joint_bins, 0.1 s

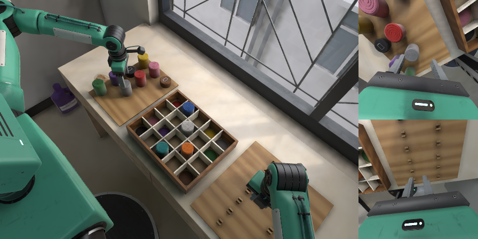R joints 103 71 -96 114 97 -94 43, 503 -381 189, 0 0 -100, 1 -100 0, 25. L joints 114 63 -118 115 98 -80 3, 515 334 140, 0 -1 -100, -71 -70 1, 72. Torso joints 566. Base. Camera 191 -337 935, 38 38 -85, 73 -68 2

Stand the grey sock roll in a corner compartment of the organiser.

128 128 128 128 128 128 128 57 125 130 127 125 126 130 124 167 128 128 128 128
